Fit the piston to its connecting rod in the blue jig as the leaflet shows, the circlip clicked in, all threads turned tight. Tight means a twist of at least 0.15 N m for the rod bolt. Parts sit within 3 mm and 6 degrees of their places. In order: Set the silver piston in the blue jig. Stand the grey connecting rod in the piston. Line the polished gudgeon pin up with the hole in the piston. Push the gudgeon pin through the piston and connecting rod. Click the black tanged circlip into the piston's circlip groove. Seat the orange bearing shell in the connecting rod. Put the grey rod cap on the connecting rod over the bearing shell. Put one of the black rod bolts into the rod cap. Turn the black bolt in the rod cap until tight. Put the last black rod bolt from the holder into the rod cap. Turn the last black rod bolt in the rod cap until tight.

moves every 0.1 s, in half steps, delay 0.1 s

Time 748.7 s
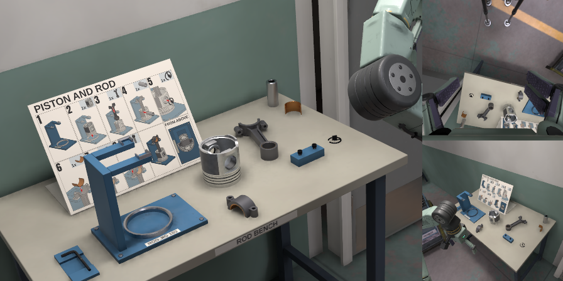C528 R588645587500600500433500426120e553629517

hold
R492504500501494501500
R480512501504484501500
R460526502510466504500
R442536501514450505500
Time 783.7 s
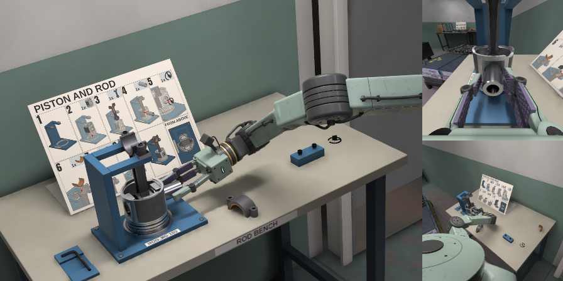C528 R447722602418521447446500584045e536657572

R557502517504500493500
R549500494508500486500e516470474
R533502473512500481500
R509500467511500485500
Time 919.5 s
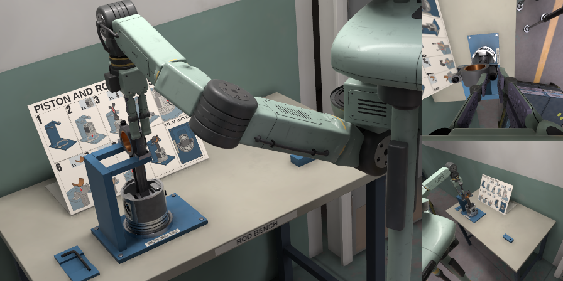C528 R434668583500600500556500417020e484631512

R500504500500378500500e500502497
R501508499500384500496e503500497
R500508500500422500500
R500504500500462500500
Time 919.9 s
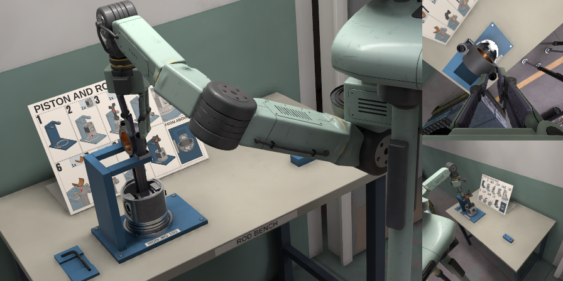C528 R434668582500600500599500488018e484631511

hold
hold
hold
R499498499500496500484
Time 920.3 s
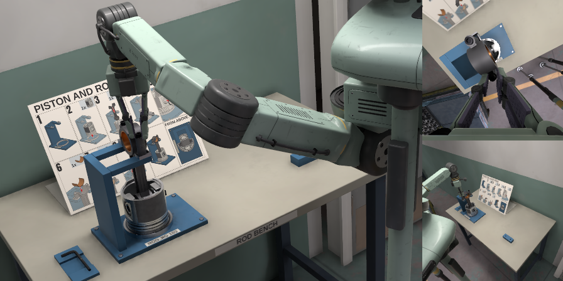C528 R434669582500600500600500505016e485630511

R499498499500500500500
R500500500500538500500
R499500501500582500500
R499500501500608500500
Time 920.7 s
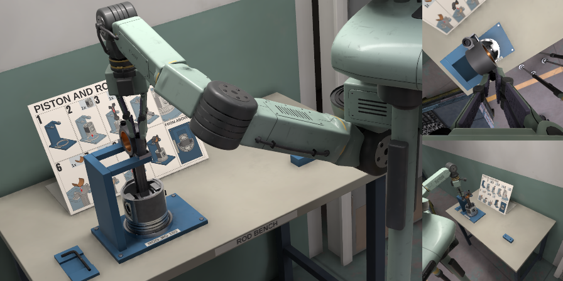C528 R434669582500600500599500488011e484631511

R500500503500612500500
R501500501500612500500
R501500499500606500500
R501500499501566499500
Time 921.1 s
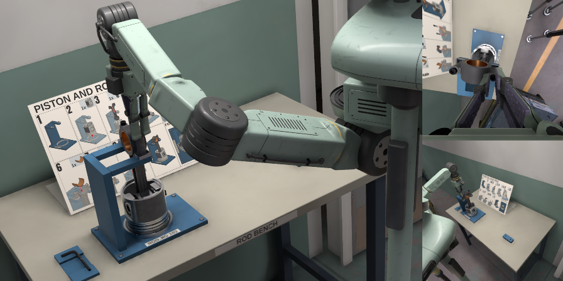C528 R434669583500600500561500420010e480639511

R501500499500526500500
hold
hold
R501500499499528499500e506488500
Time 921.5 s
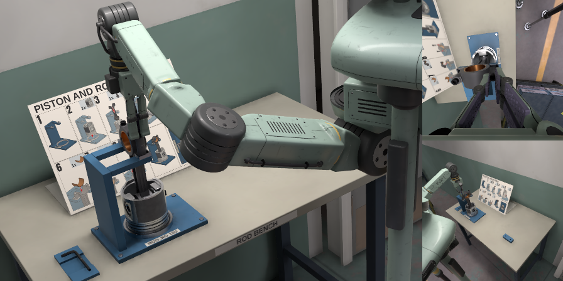C528 R434669583499600500543501410010e478641511

R501500499499558499500e508482500
R501500499499572499500
R501500499500568500500
R501500499500544500500
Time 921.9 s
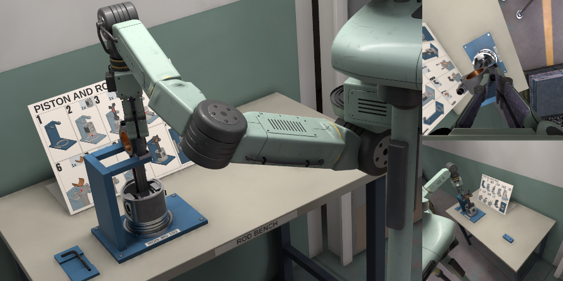C528 R434669583500600500506500400009e479640511

hold
hold
hold
R500500500499528499500e508482500
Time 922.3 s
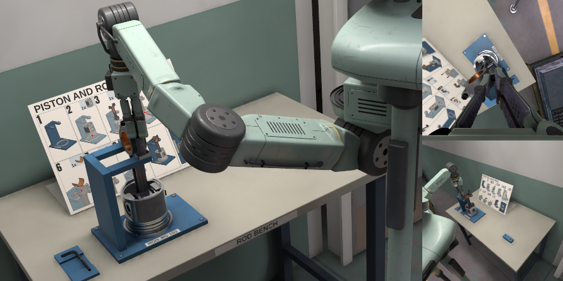C528 R434669583499600500493500400008e478642511

R500500500499554499500
R500500500500542500500e503494500
R500500500500518500500
hold
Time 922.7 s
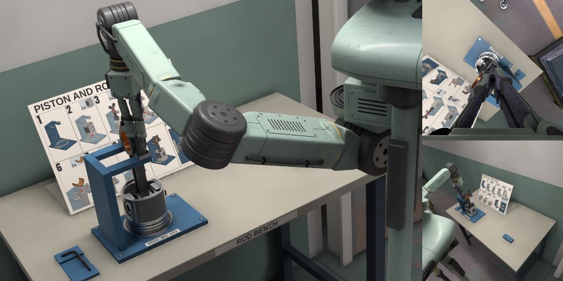C528 R434669583500600500468500405009e479640511

hold
R500500500500516500500
R500500500500530500510
R500500500500528500506
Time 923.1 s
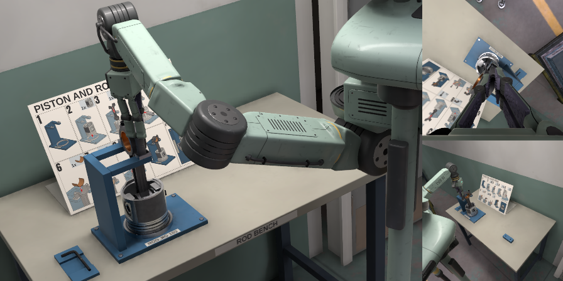C528 R434669583500600500464500407009e479640511

R500500500500518500500
R500494500500508500500
R500488500
hold
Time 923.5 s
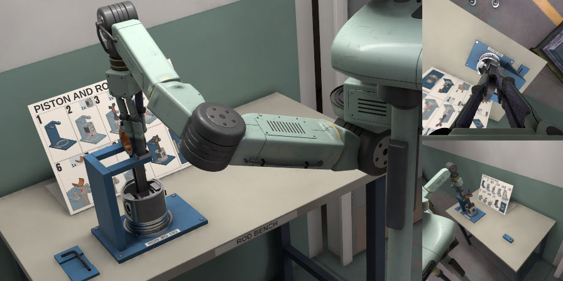C528 R434668583500600500451500413015e479641511

hold
R500500500
hold
R500496500
R500480500
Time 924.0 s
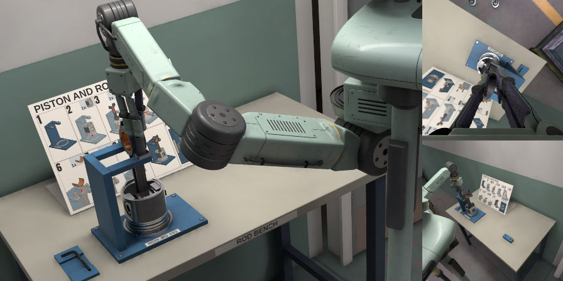C528 R434667583500600500451500413015e479640512

R507462498501498501540
R529454492507486504540
R556454484514472508540
R578454477523462510540
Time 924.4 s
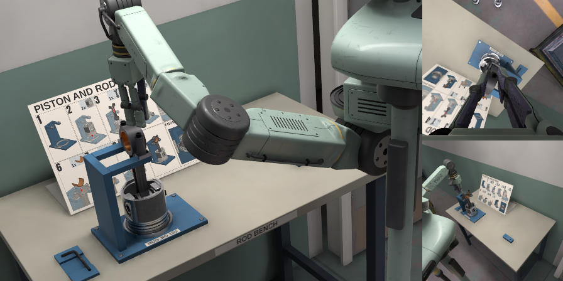C528 R438660582498600503457502410025e480638511

R591458475529456510540
R592462474530456509500e578502412
R585466475530460506500e577506422
R567472480524468503500
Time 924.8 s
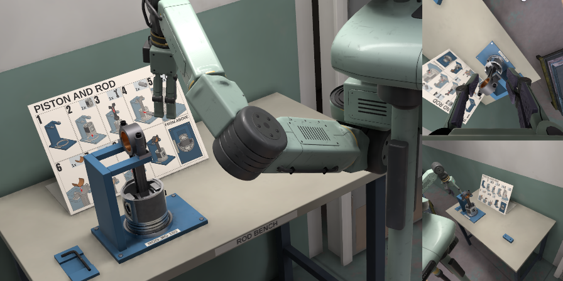C528 R454652577487597518482516403056e494637494

R552480485518476501500
R528490493510488498500
hold
R500500500501500499500
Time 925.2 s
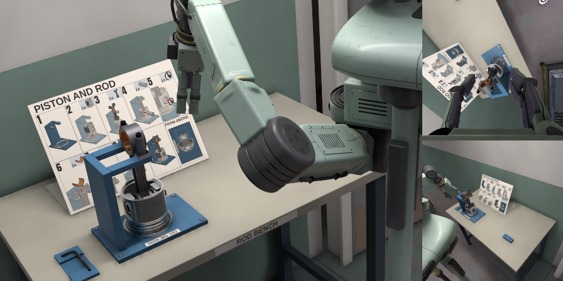C528 R465647574481594528498529404069e504638485

hold
hold
hold
hold
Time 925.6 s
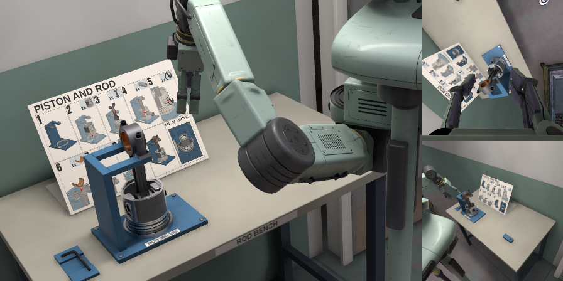C528 R465647574481594529498529404069e504638485

hold
hold
hold
hold
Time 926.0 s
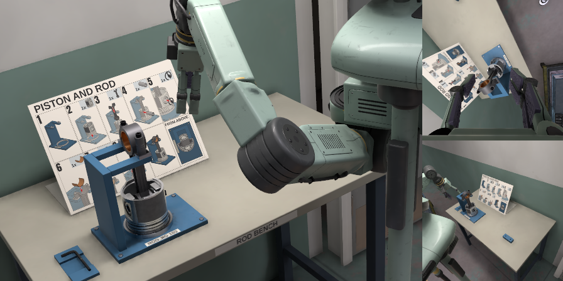C528 R465647574481594529498529404069e504638485

hold
hold
hold
hold
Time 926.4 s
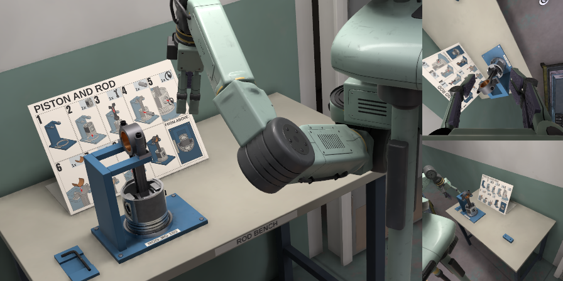C528 R465647574481594529498529404069e504638485

done
